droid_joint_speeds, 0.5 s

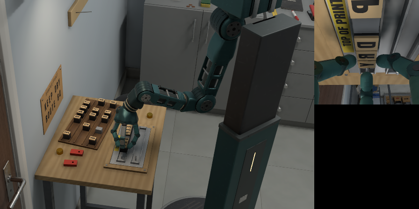R joints -71 3 112 -12 -83 -118, 174 381 45, -31 31 -90, -93 -29 22, 25, tips 0 -26 152, 21 12 152, -11 6 148. Torso joints 746. Base. Camera -946 1174 1239, 62 -53 -58, -61 -79 7

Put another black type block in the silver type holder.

[0.00, 0.00, 0.00, 0.00, 0.00, 0.00, 0.74, 0.000, 0.002, 0.002, 0.000, 0.000, 0.000, -0.020, 0.013, 0.006, 0.000, 0.000, 0.000, 0.000]
